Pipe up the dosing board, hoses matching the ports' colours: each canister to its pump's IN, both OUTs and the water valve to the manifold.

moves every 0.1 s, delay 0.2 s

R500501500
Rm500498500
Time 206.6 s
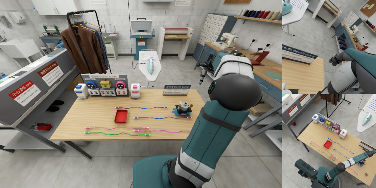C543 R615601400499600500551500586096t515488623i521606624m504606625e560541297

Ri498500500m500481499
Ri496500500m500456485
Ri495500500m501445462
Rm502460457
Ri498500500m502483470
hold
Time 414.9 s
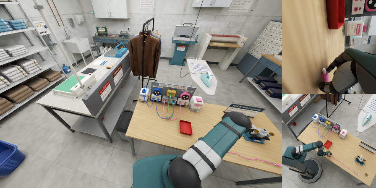C543 R642727322568572482525500597017t515524624i515570626m506543574e611598308

Rt501504500i501493499
Ri501492499
Rt501504500
Rt501504500i501494500
Ri501494500
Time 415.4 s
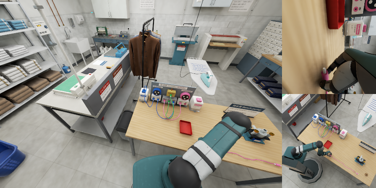C543 R642727323568572483525500597008t515530624i515562626m506543574e611599308

Rt501500500i500497500
Rt500503499i501494498m500500499
Rt501508498i502491497m500500497
Rt501511497i502489496
Rt501510497i502489496m500500497
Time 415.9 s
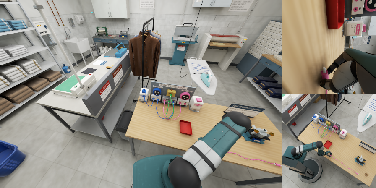C543 R642726323568572483525500597006t515531624i515560626m506544574e610598308

Rt501510497i502488496m500500497
Rm500500497
Rm500500497
Rm500500497
R499502499500501502500
R501503501501504506500t501507498i502490497m500500497
R502503503503507511500t500506499i501491498m500500497
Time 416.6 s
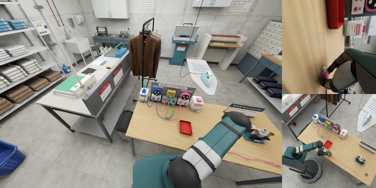C543 R642726323568572483525500597004t515533624i516560626m507544567e610598308

R503503504504509514500t500506499i501493498m500501498
R504503505505511515500t501506499i501495499
R504504505506512515500i501497499m500500501
R503504505506512514500
R503504506506512513500t503508498m500499502
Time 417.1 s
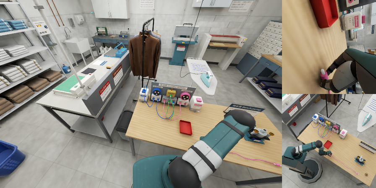C543 R643726324552583480537499593006t514529625i516556625m507545564e610593307

R503504506507513513500i500499500
R503504505507514512500t505509498i500501500m500500502
R503504504507515511500
R503504504508515510500
R503504504508515509500
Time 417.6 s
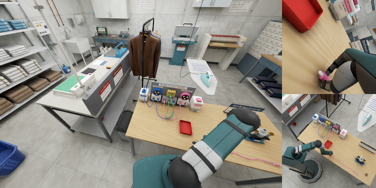C543 R644726326525595482559499581007t512528625i516555624m507544567e609588305

R503504504509515509500i500499500
R502504504509516508500
R502504504509516507500
R502505503510516507500
R502505503510516506500
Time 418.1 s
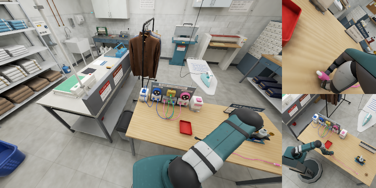C543 R645726328507599493579499562006t512530624i516557625m507544567e609587304

R501505503510516506500
R501505503510516505500
R502505502511516504500
R502505502512516503500
R501505502512515503500
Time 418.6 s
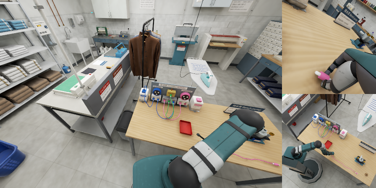C543 R646726330496599510593500538006t512531624i516558625m507544567e610588303

R501505502512515503500t505505499m500500501
R500506502513515503500
R500506502514515502500
R500506502514514501500i500495499
R500506502514513500500
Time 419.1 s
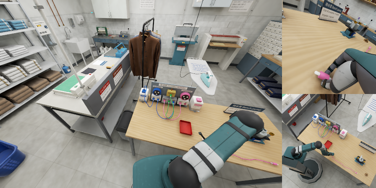C543 R646726331496596529599500515005t513532624i516560626m507544568e611590303

R500507503515513500500
R500507503516512499500
R500507503516511499500
R500507504516511498500
R500507505517510498500
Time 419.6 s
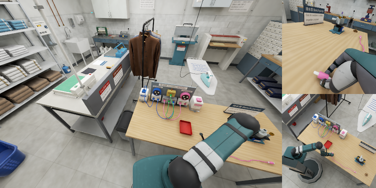C543 R647726333507584554599499489005t516531624i516559626m507544568e613597304

R500507505517509497500
R500507505517508497500
R499507504517507496500
R498507504516506496500
R498505503511503498500t500505499
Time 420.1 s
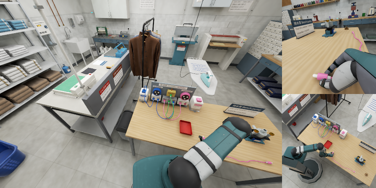C543 R648727336521564574596499473006t517531624i516559626m507544568e614610306

hold
hold
hold
Rt500507499i501494498
R499500502t500513497i502489496m500500499
R499492504t501519494i503482493m500500498
